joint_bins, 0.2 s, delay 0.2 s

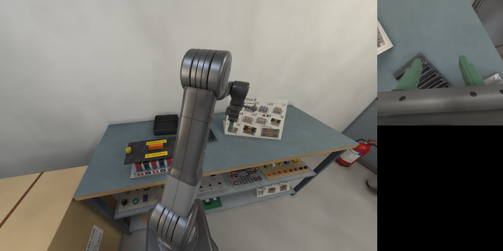R joints 37 33 73 0 74 86, 440 -372 224, 0 0 -100, -83 55 0, 60. Torso joints 530. Base. Head -11 38. Camera -84 -18 684, 77 -15 -62, -19 -98 0

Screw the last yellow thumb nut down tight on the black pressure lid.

137 142 106 129 138 99 140 128 128 128 128 128 128
